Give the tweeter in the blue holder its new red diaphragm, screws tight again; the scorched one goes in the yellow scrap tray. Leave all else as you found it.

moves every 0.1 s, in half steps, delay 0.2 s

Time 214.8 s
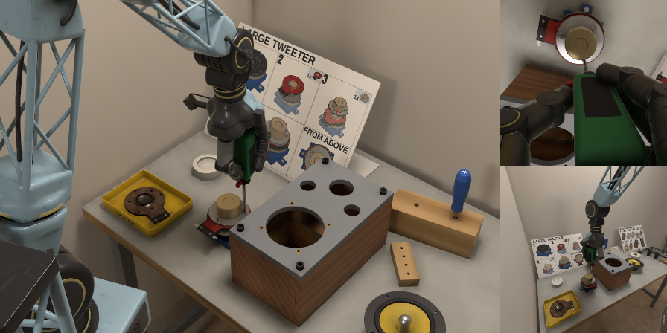C540 R493728521508600503546493589035t500480676i530521679m500539679r470517678e441581448

R502496499500494500500
R501496498500496500500
R500494500500496500500
R500492500500496500500
R500488500
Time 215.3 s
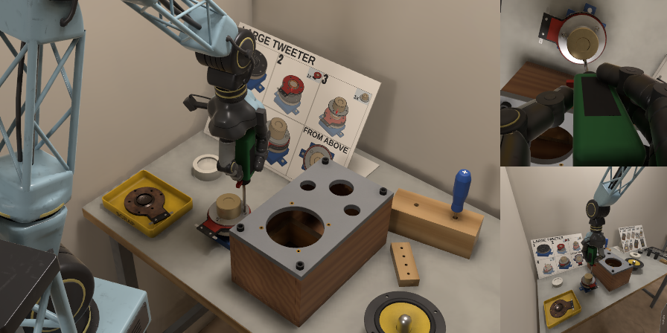C540 R493728521507600503541494591036t500479676i530522679m500539679r470516678e441581448

R500484500r500501500
R500468500
R502446499r500502499
R515426500
R533416500
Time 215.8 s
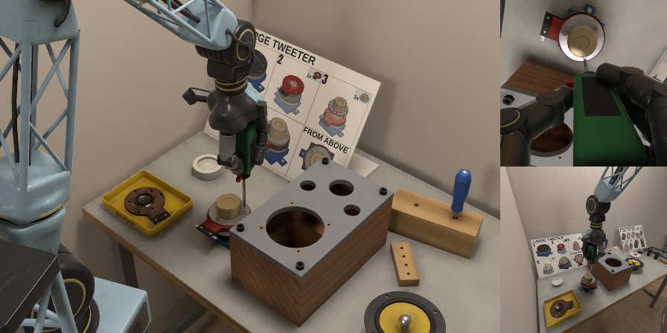C540 R494722521507600504540494592036t500479676i530522679m500539679r470516678e439580446

R559420503
R578430504500502500500
R592446503500504500500
R598458503
R602468504501504498500
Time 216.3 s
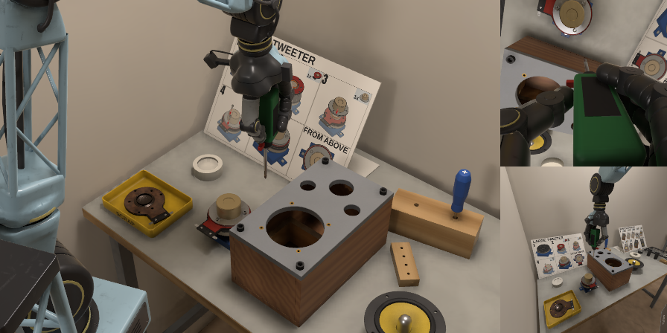C540 R507702521507600504540494591036t500480676i530522679m500539679r470517677e436579441

R604478504
R604486504
R607494503501504498500
R607502503
R604510504501504498500
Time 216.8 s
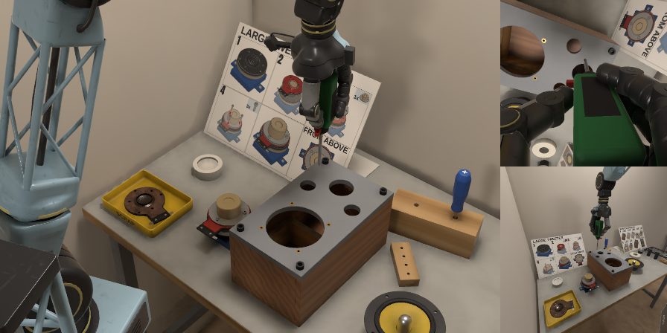C540 R535696523507600504543494590036t500480676i530522679m500539679r470517677e449583448

R604518504
R602524504501502498500
R600532503501504498500
R596540504
R590552503502502499500e575548520
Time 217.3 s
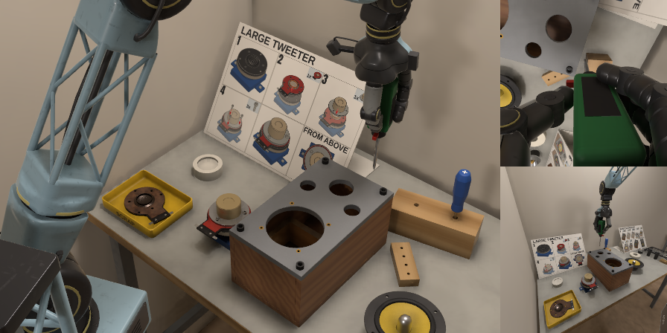C540 R563700524507600503545494589036t500480676i530522679m500539679r470517677e468592457

R582558503502502499500
R564560500
R542556505
R522542502
R510528501
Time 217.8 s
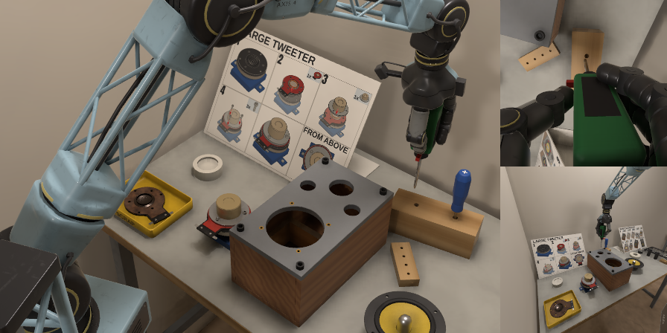C540 R584715524506600503547494588036t500480676i530522679m500539679r470517677e487605464

R500514500501502498500
hold
hold
hold
R498504501
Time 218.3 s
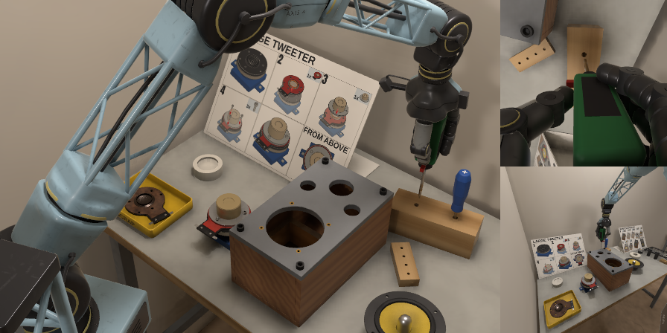C540 R587721525507600503548494588036t500480676i530522679m500539679r470517677e491609466

R495512503500502500500
R496516501
R498514499
R498510499
R500508500
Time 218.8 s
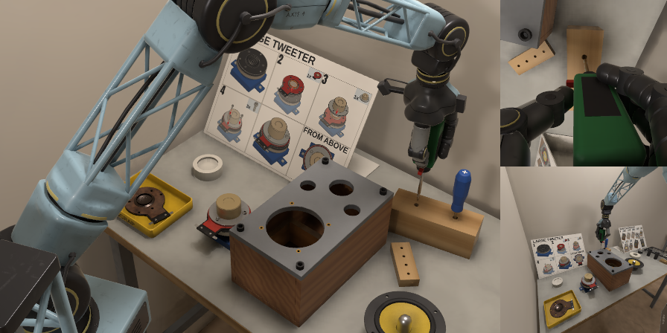C540 R586724525507600503549494587036t500480676i530522679m500539679r470517677e491609466

R500508500
R500508500
R498508499
R498508499
R500510500
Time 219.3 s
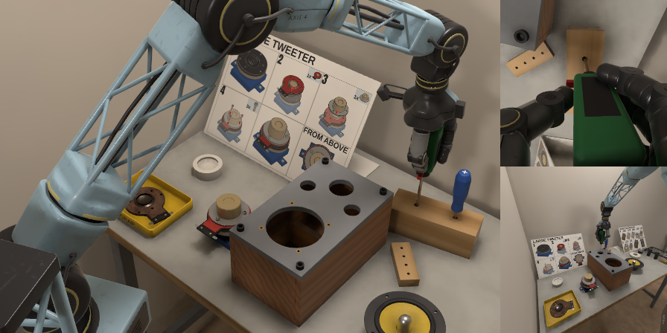C540 R586727525507600503549494587036t500480676i530522679m500539679r470517677e492610467

R500514500
R500524500
R500534500
R498540499
R498540499
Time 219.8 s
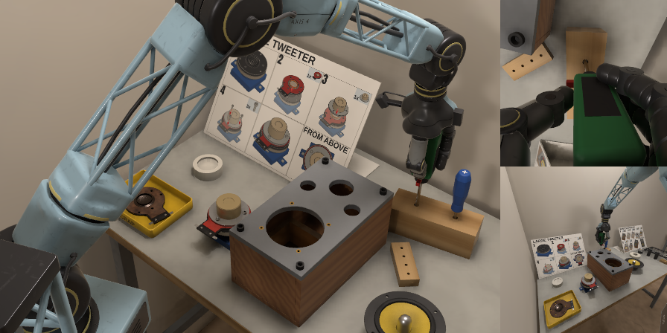C540 R586732525507600503549494587036t500480676i530522679m500539679r470517677e493611468

R498534499
R500524500
R500512500
R498504499
hold
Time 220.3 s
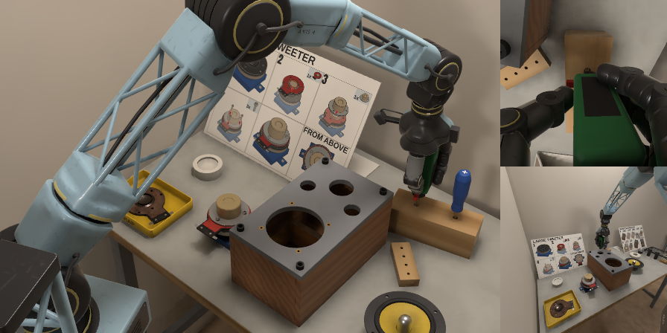C540 R586741525507600503549494587036t500480676i530522679m500539679r470517677e496615470

R500498500
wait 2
Rt500483500i500511501m500514500r500510500
Rt500486499m500516501
Rt500488497i500511500m500517500r500509499
Rt500483499i500511500r500510500
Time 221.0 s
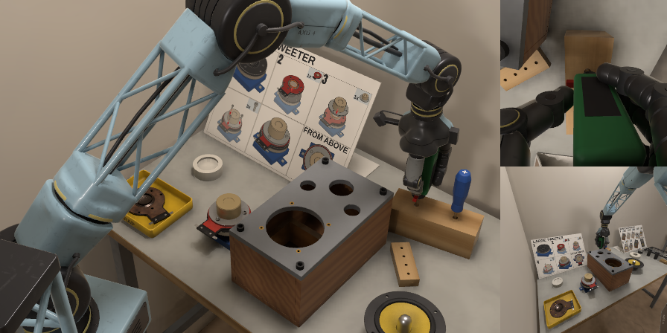C540 R586742525507600503549494587038t500478676i530523679m500540679r470519677e497615470

Rt500488500i500511500m500499500r500512501
Rt500492501i500512500m500494500r500515502
R500498500i500513500r500517503
Rt500500501m500496500r500513500
R500502500i500505499m500499499
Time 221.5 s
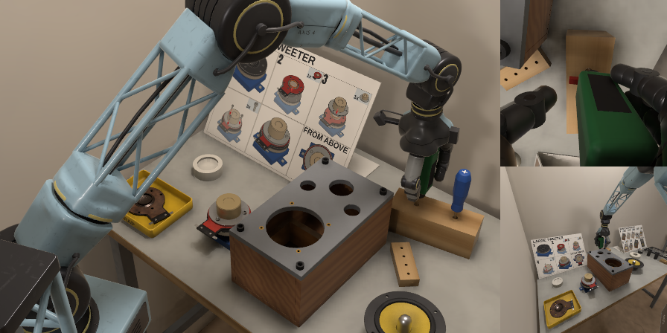C540 R586742525507600503549494587071t500458675i530539679m500553679r470534677e496615470

R500502500t500502500i500502499m500500499r500504499
Ri500501499m500501499
hold
R500498500t500494500i500498500m500496500r500498501
R503488505t500493500i500499500m500497500r500499501
R504474509
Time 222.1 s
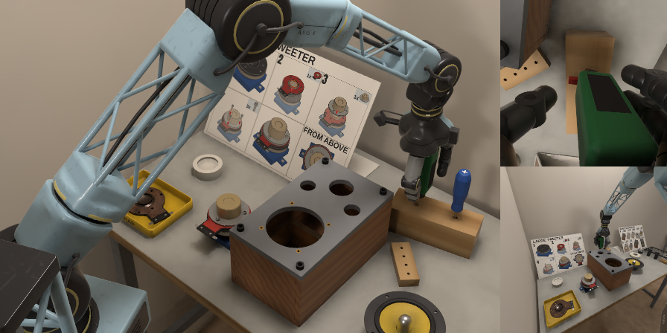C540 R586742525507600503549493587068t500459676i530548678m500550678r470548678e497615470

R504454509
R504440507t500498500
R503430505
R499426502
R498420499
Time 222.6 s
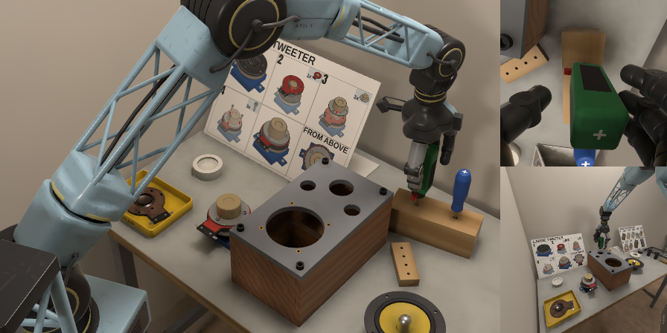C540 R587733527507600504549493587071t500452676i530547678m500547678r470547678e495613469

R497416497
R487418493
R478426488
R475442485
R481462487
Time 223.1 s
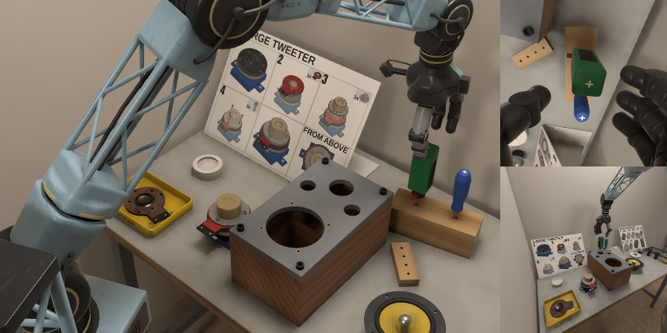C540 R586712526508600504549493587072t500452676i530547678m500547678r470547678e488606465

R489482493
hold
hold
hold
hold
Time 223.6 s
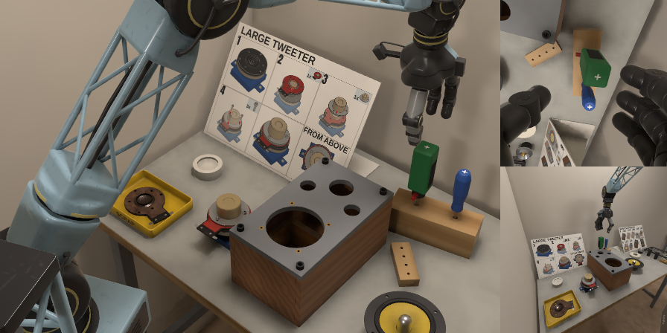C540 R582703524507600504549493587072t500452676i530547678m500547678r470547678e483601462

hold
hold
hold
hold
hold
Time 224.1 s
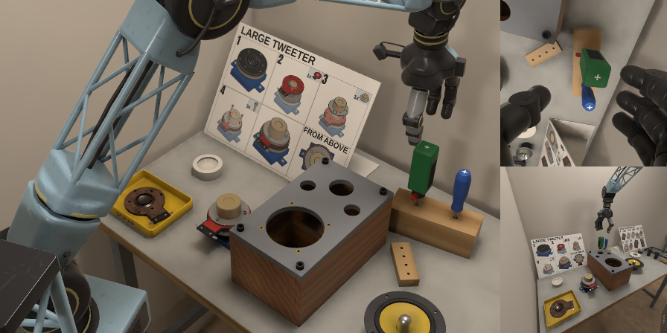C540 R582703524507600503549493587072t500452676i530547678m500547678r470547678e483602462

hold
hold
hold
hold
hold
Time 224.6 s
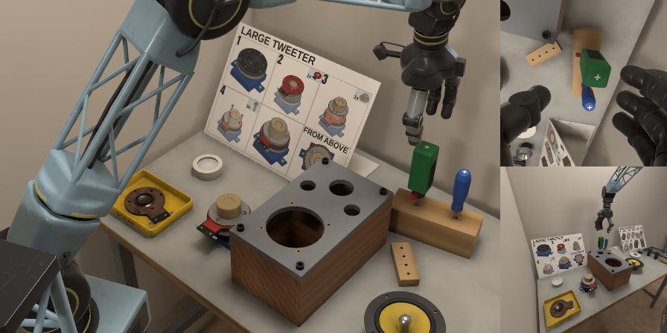C540 R582703524507600503549493587072t500452676i530547678m500547678r470547678e483602462

done
